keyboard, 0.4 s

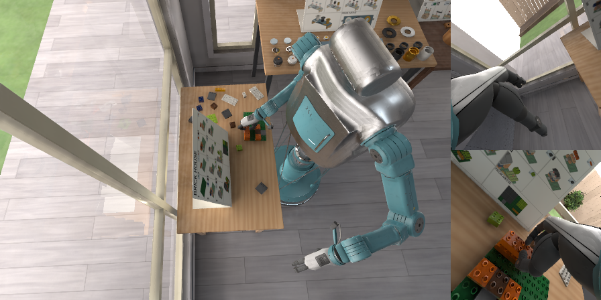R 94 1279 640, 0 100 0, -100 0 -5, 7, tips 18 31 107, 18 62 108, 7 44 63. L 293 1050 -31, 0 100 0, 89 0 45, 96, tips 15 12 123, 21 -106 124, 4 -106 125. Base. Camera 1332, -2 93 37, 100 2 0

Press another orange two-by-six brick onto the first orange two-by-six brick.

R> d2 f7 e1 j1 x7
